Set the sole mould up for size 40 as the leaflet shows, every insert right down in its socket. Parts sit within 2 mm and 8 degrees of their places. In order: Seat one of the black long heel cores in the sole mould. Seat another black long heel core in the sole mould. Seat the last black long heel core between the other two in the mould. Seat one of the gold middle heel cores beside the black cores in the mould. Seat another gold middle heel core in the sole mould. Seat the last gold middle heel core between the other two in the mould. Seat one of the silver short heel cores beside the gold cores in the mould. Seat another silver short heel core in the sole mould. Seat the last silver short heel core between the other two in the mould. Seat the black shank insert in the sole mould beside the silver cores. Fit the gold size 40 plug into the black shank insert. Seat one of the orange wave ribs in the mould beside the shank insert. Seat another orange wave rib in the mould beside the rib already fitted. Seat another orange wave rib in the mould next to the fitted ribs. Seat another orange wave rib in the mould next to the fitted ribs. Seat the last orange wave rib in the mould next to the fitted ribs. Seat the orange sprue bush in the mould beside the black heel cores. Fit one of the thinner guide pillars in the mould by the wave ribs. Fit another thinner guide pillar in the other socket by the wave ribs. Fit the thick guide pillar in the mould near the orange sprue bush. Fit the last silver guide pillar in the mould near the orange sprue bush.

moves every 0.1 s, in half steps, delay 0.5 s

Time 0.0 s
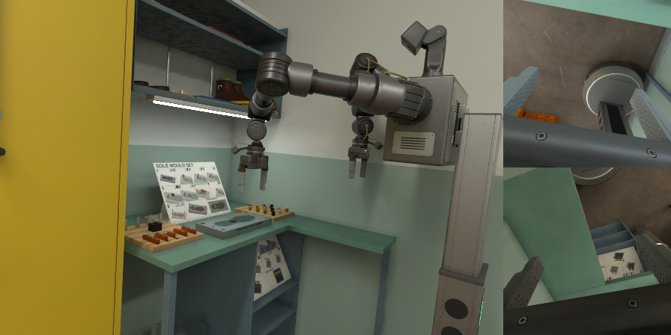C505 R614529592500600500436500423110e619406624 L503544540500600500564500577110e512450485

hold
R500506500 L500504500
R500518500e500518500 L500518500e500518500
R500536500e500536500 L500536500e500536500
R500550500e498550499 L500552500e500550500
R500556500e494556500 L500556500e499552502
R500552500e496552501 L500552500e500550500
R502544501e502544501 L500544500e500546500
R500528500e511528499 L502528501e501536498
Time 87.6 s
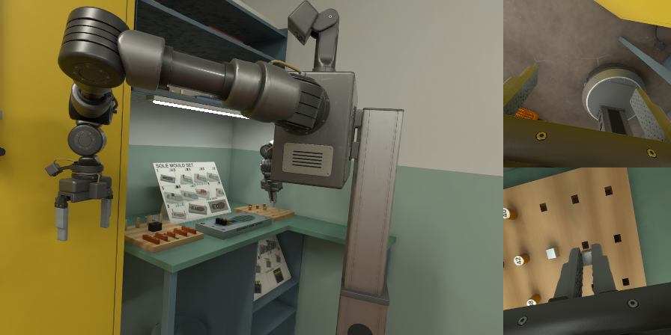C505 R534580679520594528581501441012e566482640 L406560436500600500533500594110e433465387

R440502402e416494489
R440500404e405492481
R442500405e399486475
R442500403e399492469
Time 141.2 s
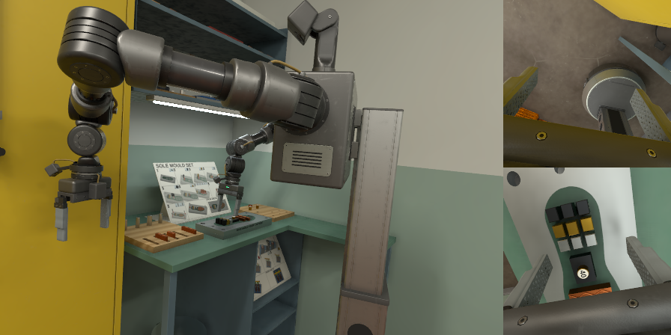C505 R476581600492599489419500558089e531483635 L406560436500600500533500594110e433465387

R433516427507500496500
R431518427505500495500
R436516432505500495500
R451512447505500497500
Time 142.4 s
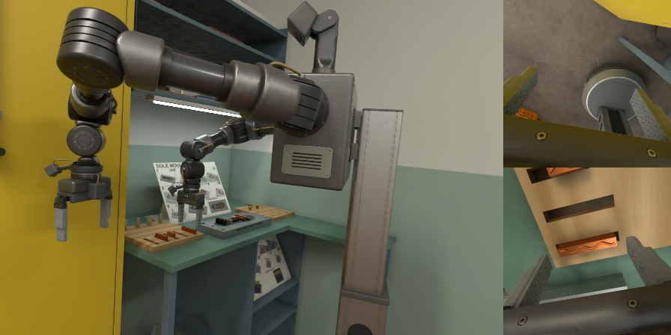C505 R443586565500600500419500559089e485488599 L406560436500600500533500594110e433465387

R500528500
R500530500
R499522502502500501500
R502512501
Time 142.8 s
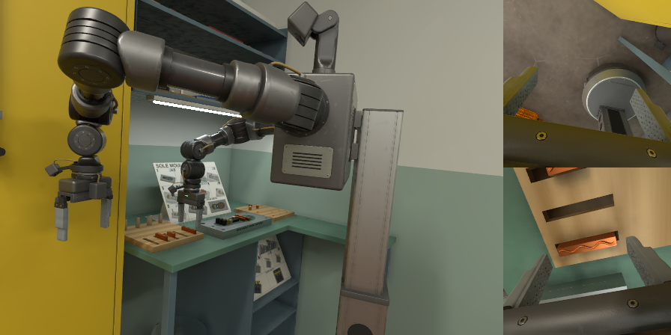C505 R443587564500600499419500559089e485489599 L406560436500600500533500594110e433465387

hold
hold
R500500500500500500460
R500500500500500500460
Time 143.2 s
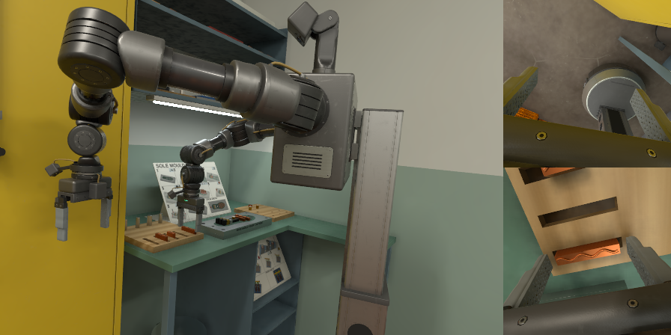C505 R443592564500600500419500559089e485492598 L406560436500600500533500594110e433465387

R500500500500500500460
R500498500500500500460
R500498500500500500460
R500498500500500500490
R500494500500500500490
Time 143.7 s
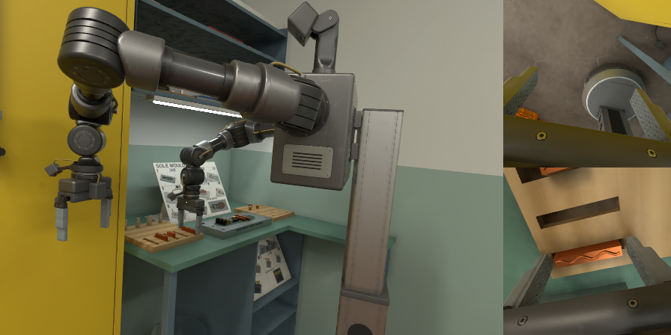C505 R443592564499600500419499558089e485493597 L406560436500600500533500594110e433465387

R500486500500500500490
R500472500
R500460500
R507452506
R515450515
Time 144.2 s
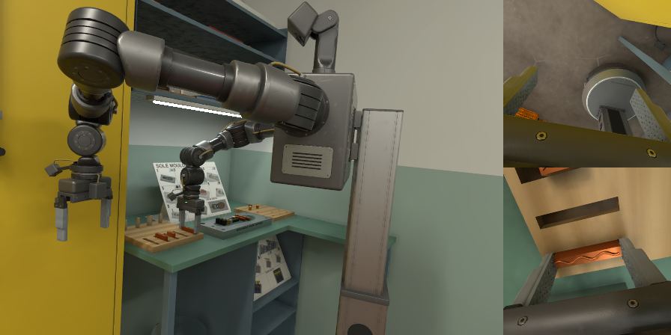C505 R443593564500600500419500558074e485493597 L406560436500600500533500594110e433465387

R532450534
R552450558
R568452575e564456576
R575450581
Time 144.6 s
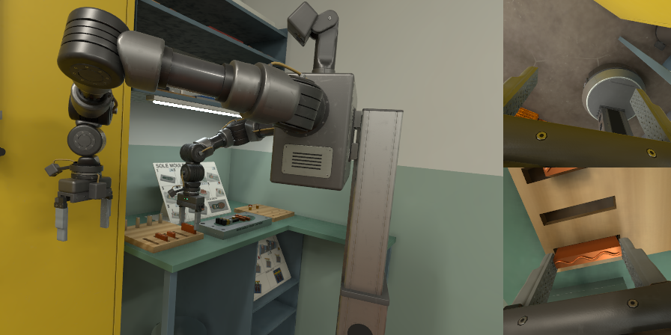C505 R443588564500600500419499558074e485490598 L406560436500600500533500594110e433465387

R577456582
R575466580
R571478578
R571488578
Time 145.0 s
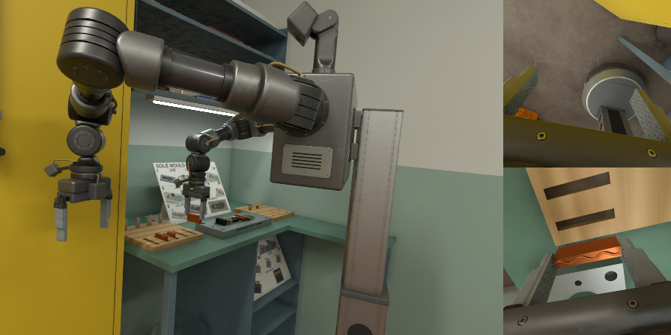C505 R449578571499600500419499558074e490483607 L405560435500600500533500594110e433465387

R573496579
R573498579
R573504579
R571510578
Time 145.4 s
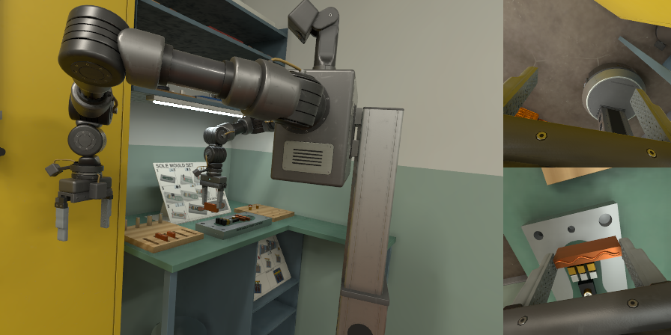C505 R465569589499600500419499558074e511475625 L406560436500600500533500594110e433465387

R573524579
R571538580
R563550570
R546554550
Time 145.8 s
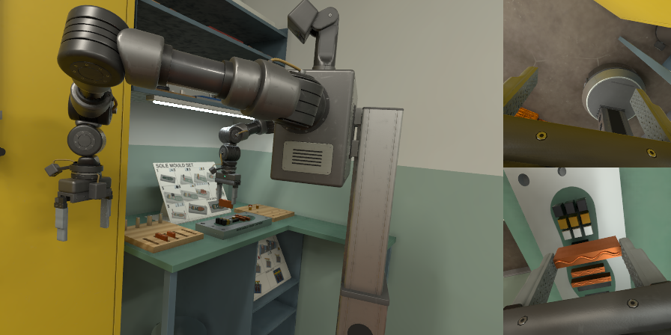C505 R478569603499600500419500558074e524475632 L406560436500600500533500594110e433465387

R526546526
R510532509e500510500
R500516500e490500499
Re496502499
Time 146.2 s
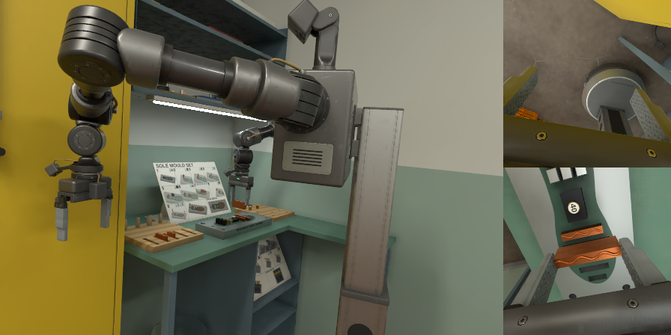C505 R492573618500600500419500558074e543477638 L406560436500600500533500594110e433465387

hold
hold
hold
R500500500
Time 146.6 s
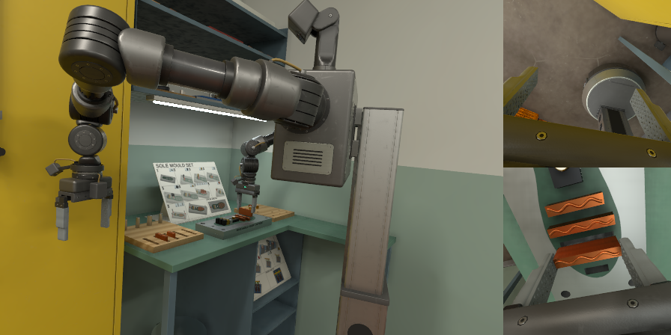C505 R499583626500600500419500558074e548481639 L406560436500600500533500594110e433465387

R502502501
R504506501
R504508501
R502508501
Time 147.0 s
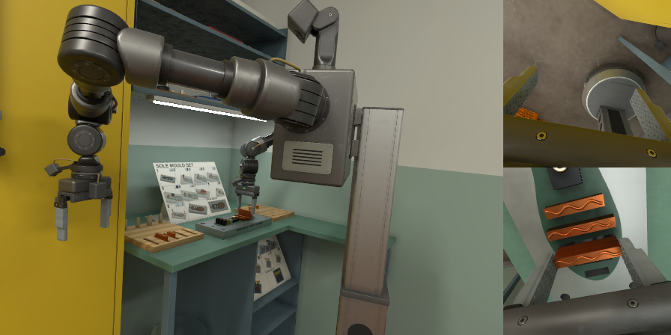C505 R498584626500600500419500558074e548481639 L406560436500600500533500594110e433465387

R500508500
R500508500
R500498500
hold
